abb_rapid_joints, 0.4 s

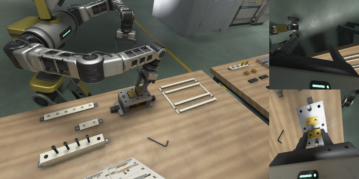R joints 95 15 -96 60 -81 105 15, 509 -126 130, -24 -18 -95, -51 86 -3, 46. L joints 104 54 -96 118 100 -91 -28, 381 200 157, 0 0 -100, 100 -3 0, 106. Torso joints 409. Base. Camera 509 -646 627, -3 71 -70, 99 12 8
T_ROB_R: MoveAbsJ [95.0,14.7,-96.3,60.2,-80.6,105.4,15.0], vmax, fine, tool0;
T_ROB_R: g_MoveTo 45.9;
T_ROB_L: MoveAbsJ [104.2,53.6,-96.1,118.2,99.7,-90.9,-27.6], vmax, fine, tool0;
T_ROB_L: g_MoveTo 106.0;
Set_torso [409.5];
Set_base [0.0,0.0,0.0];

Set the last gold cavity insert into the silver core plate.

T_ROB_R: MoveAbsJ [96.9,12.1,-101.9,57.6,-77.4,104.8,14.2], vmax, fine, tool0;
T_ROB_R: g_MoveTo 35.7;
T_ROB_L: MoveAbsJ [104.4,53.6,-96.0,118.2,99.9,-91.0,-27.6], vmax, fine, tool0;
Set_torso [408.1];
Set_base [0.1,0.1,0.0];
